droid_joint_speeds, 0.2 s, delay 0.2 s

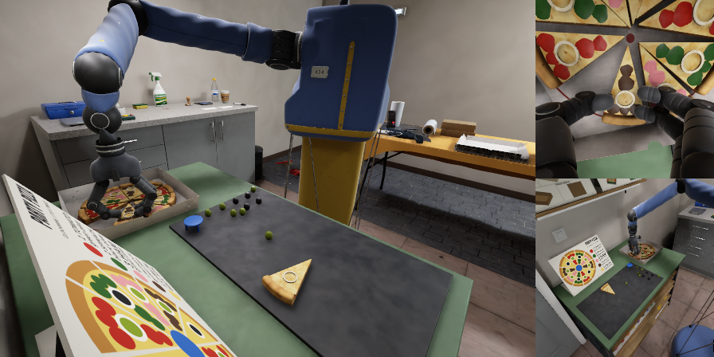R joints 106 50 -126 95 -65 9 -3, 780 -430 15, -1 2 -100, -73 68 2, 29, tips 0 -26 158, 15 26 160, -15 25 160. Torso joints 696. Base. Camera 1194 135 394, -85 -32 -41, -36 93 2

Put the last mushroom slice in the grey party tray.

[0.09, 0.01, 0.05, 0.06, -0.11, 0.04, 0.04, 0.81, 0.000, 0.000, 0.000, 0.000, -0.006, 0.001, 0.000, 0.000, 0.000, 0.000, 0.000, 0.000, 0.00]
